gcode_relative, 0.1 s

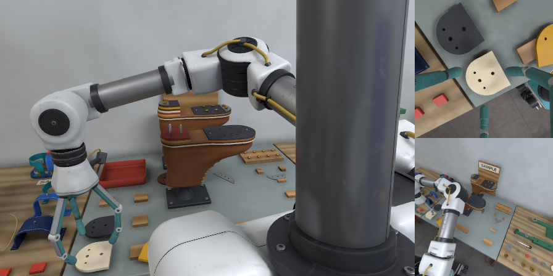R 457 212 53, 0 0 -100, -93 -37 0, 80, tips 0 -47 199, 40 23 199, -40 23 199. Base. Camera -55 122 485, 87 -32 -38, -34 -94 0

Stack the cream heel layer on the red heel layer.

G91 G1 X-0.5 Y0.0 Z-6.0 A0.0 B0.0 C0.0 S80.6
